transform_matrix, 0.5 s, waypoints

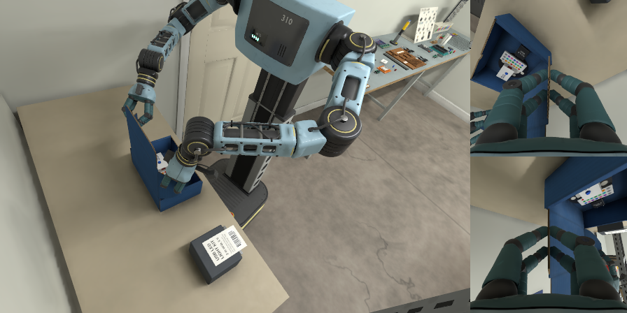R 489 -199 166, 65 41 -64, -54 84 0, 0, tips 18 -6 131, 19 7 131, -19 7 130, -19 -6 130. L 563 73 192, 13 -22 -97, 87 50 0, 0, tips 19 7 131, 19 -6 131, -19 -7 131, -19 6 130. Base. Camera 832 366 811, -59 -29 -75, -64 74 21
right matrix: -0.544 -0.536 0.646 0.489 -0.343 0.844 0.412 -0.199 -0.766 0.003 -0.643 0.166; gripper: 0.000; thumb: 0.018 -0.006 0.131; index: 0.019 0.007 0.131; middle: -0.019 0.007 0.130; ring: -0.019 -0.006 0.130
left matrix: -0.485 0.865 0.128 0.563 0.836 0.501 -0.224 0.073 -0.258 -0.002 -0.966 0.192; gripper: 0.000; thumb: 0.019 0.007 0.131; index: 0.019 -0.006 0.131; middle: -0.019 -0.007 0.131; ring: -0.019 0.006 0.130
base: 0.000 0.000 0.000

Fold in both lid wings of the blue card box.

right matrix: -0.601 -0.148 0.786 0.476 -0.100 0.989 0.110 -0.177 -0.793 -0.012 -0.609 0.166; thumb: 0.018 0.010 0.122; index: 0.019 -0.017 0.117; middle: -0.019 -0.014 0.118; ring: -0.019 0.013 0.118
left matrix: -0.768 0.592 0.246 0.545 0.567 0.806 -0.168 0.063 -0.297 0.010 -0.955 0.190; thumb: 0.019 -0.008 0.123; index: 0.019 0.017 0.117; middle: -0.019 0.015 0.118; ring: -0.019 -0.015 0.118
